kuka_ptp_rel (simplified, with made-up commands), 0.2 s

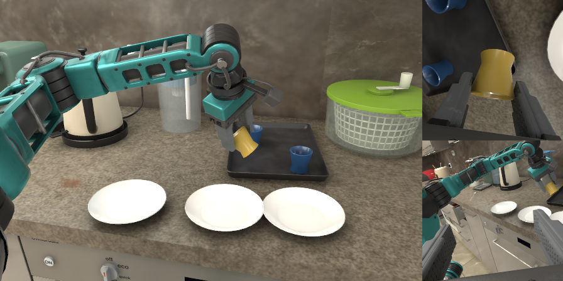R joints 47 21 -10 106 -60 88 -31, 377 -64 1172, -29 96 -7, 96 28 -4, 94. L joints 107 75 -94 101 -107 93 -42, 474 461 1030, 31 30 -90, -85 -33 -40, 49. Torso joints 162. Camera 179 -118 1318, 35 84 -42, 92 -39 -1

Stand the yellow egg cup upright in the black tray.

L: PTP_REL {A1 -0.53, A2 -4.54, A3 -1.43, A4 -6.61, A5 -4.35, A6 1.28, A7 -7.54}
L: GRIP(42.9)
